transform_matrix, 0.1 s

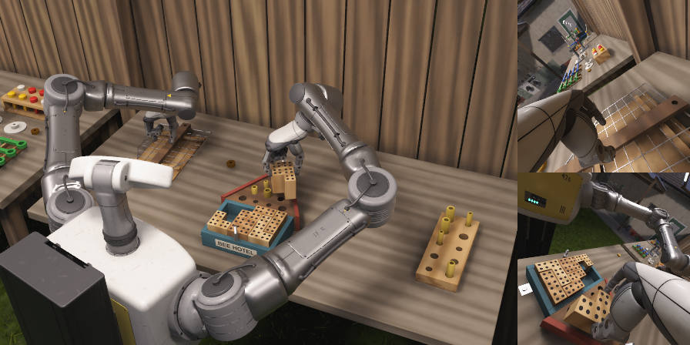R 599 7 151, 0 1 -100, -60 80 1, 35, tips 13 15 134, 17 83 135, 7 49 68, -11 47 60. L 614 483 70, 0 0 -100, 33 -94 0, 25, tips 14 -22 134, 17 -79 136, 6 -47 80, -11 -44 71. Base. Camera -511 -834 1188, 62 51 -60, 61 -79 -4
right matrix: -0.800 -0.600 -0.003 0.599 -0.600 0.800 0.005 0.007 -0.001 0.006 -1.000 0.151; gripper: 0.035; thumb: 0.013 0.015 0.134; index: 0.017 0.083 0.135; middle: 0.007 0.049 0.068; ring: -0.011 0.047 0.060
left matrix: 0.944 0.329 -0.002 0.614 0.329 -0.944 0.000 0.483 -0.001 -0.001 -1.000 0.070; gripper: 0.025; thumb: 0.014 -0.022 0.134; index: 0.017 -0.079 0.136; middle: 0.006 -0.047 0.080; ring: -0.011 -0.044 0.071
base: 0.000 0.000 0.000

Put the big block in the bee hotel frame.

right matrix: -0.690 -0.724 -0.005 0.581 -0.724 0.690 0.003 0.019 0.001 0.006 -1.000 0.154; gripper: 0.019; thumb: 0.017 0.052 0.125; index: 0.021 0.048 0.125; middle: 0.007 0.048 0.067
left matrix: 0.944 0.330 -0.002 0.614 0.330 -0.944 0.001 0.483 -0.002 -0.002 -1.000 0.070; gripper: 0.026; thumb: 0.014 -0.022 0.135; index: 0.017 -0.080 0.136
